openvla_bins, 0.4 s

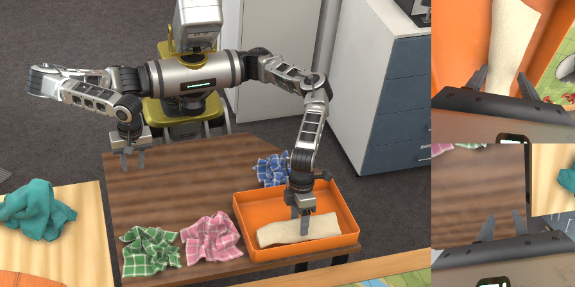R -236 62 1758, -3 74 67, -96 17 -23, 37. L 235 224 1728, 3 86 51, 23 49 -84, 66. Base. Camera 2164, 2 -74 -67

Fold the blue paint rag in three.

128 128 128 128 128 128 86 127 83 105 130 133 133 145 128 128 128
